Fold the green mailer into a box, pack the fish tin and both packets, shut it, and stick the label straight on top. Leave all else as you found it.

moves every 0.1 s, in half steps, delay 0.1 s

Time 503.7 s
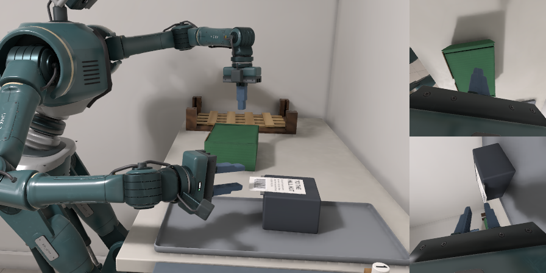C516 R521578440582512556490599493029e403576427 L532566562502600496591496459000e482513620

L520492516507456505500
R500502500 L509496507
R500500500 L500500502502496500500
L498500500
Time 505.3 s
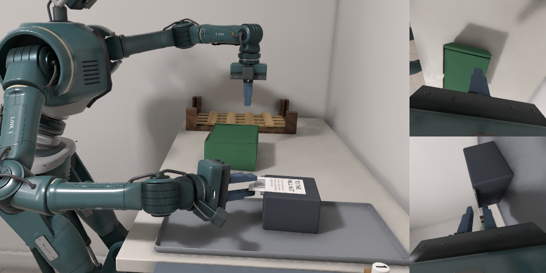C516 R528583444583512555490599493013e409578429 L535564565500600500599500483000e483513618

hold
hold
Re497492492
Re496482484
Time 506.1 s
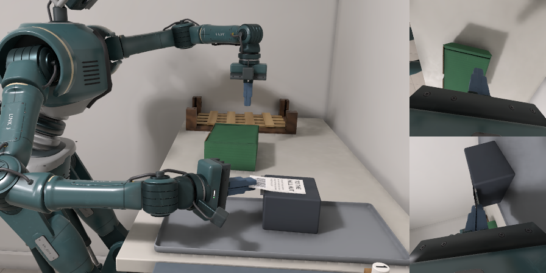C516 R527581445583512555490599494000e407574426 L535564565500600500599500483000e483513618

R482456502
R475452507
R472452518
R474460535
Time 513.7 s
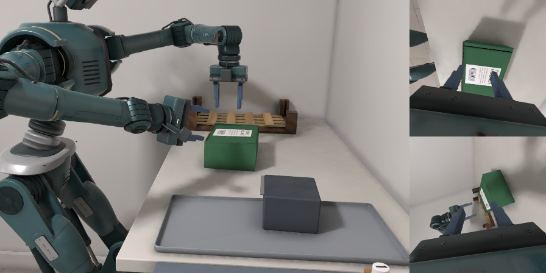C516 R502564498567526569482597482059e412528411 L520563566500600499595500470060e479511629

L510458599502522500500
L506468578500516500500
L503484538
hold
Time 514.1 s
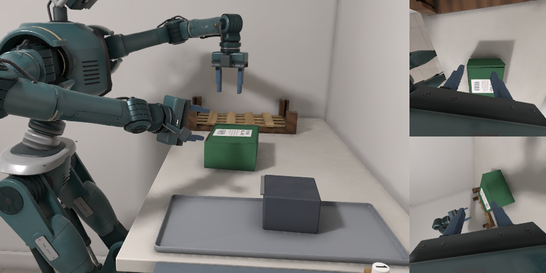C516 R502564499567526569482597482059e412528411 L521556582500600499591499459060e474510639

L502500498
L500502500502500500500
hold
hold
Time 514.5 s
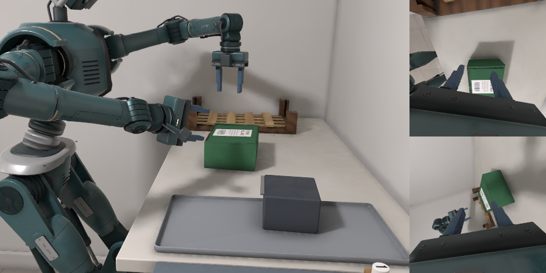C516 R502564498567526569482597482059e412528411 L521557582500600500591500459060e474510639

hold
hold
hold
hold
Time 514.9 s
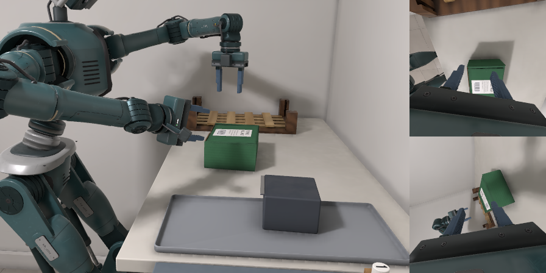C516 R502564498567526569482597482059e412528411 L521557581500600500591500459060e474510639

hold
hold
hold
hold
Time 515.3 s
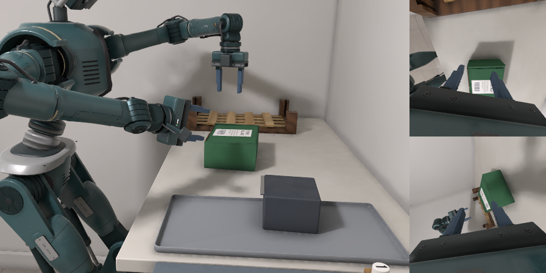C516 R502564498567526569482597482059e412528411 L521557581500600500591500459060e474510639

done
